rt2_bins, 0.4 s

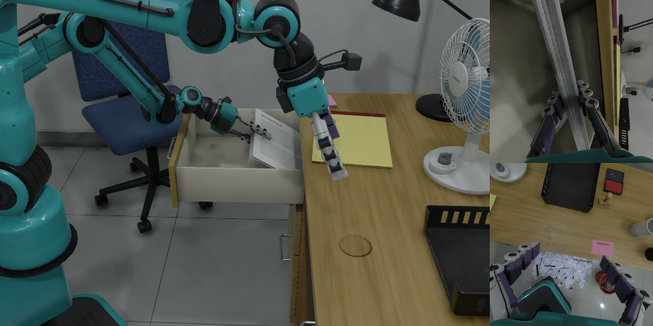R 438 -586 1043, 30 -30 -91, -71 -70 0, 114. L 799 -36 695, 61 -61 -51, 36 -36 86, 23. Camera -178 -1036 1519, 56 62 -55, 74 -67 -1

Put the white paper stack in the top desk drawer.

0 128 128 128 128 128 128 4 128 132 121 145 132 140 104
